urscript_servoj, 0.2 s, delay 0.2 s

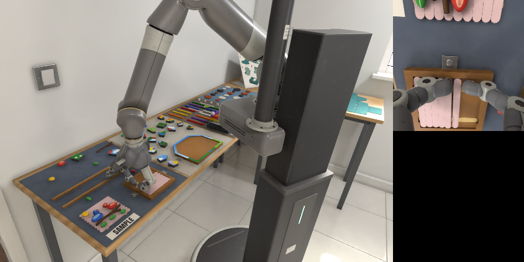R joints -78 47 -1 112 -4 24 40, 177 472 817, 1 0 -100, 88 48 1, 13, tips 0 -21 158, 30 116 163, 0 16 160, -30 115 165. Torso joints 826. Base. Camera -552 644 1414, 78 -43 -45, -46 -88 4
servoj([-1.3547, 0.8175, -0.0256, 1.9611, -0.0735, 0.4177, 0.7028])
rq_move(233)
set_thumb([0.000, -0.021, 0.158])
set_index([0.030, 0.116, 0.163])
set_middle([0.000, 0.016, 0.160])
set_ring([-0.030, 0.115, 0.165])
set_torso([0.826])
set_base([0.000, 0.000, 0.0000])

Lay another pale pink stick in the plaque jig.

servoj([-1.3303, 0.7943, -0.0340, 2.0017, -0.0762, 0.3823, 0.6917])
rq_move(230)
set_index([0.030, 0.117, 0.162])
set_middle([0.000, 0.017, 0.160])
set_ring([-0.030, 0.117, 0.164])
set_base([0.000, 0.000, 0.0001])
